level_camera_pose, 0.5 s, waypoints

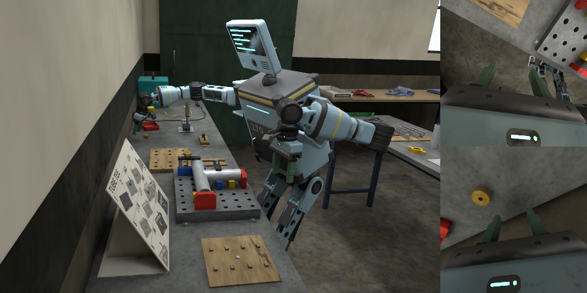R -478 593 1943, -30 95 5, -16 0 -99, 54. L 217 434 1003, 0 100 0, -41 0 91, 69. Base. Camera 649, 1 33 95, 100 -4 0
R380648736470595505484500401054 L554608501500600500459500591069 B500500500

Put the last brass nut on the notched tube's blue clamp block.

R388647745493600504459501409054
